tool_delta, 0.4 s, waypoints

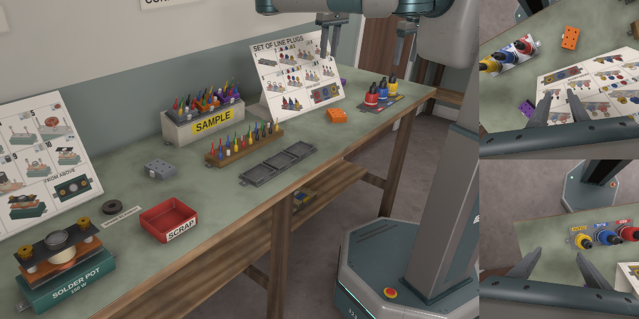R 714 509 1678, 0 100 0, -88 0 -48, 90. L 358 454 1577, 0 100 0, -88 0 -48, 41. Base. Camera 651, 0 52 86, 100 0 0

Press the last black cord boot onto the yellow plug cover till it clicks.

R490465513500500500499 L500500500 B500500500
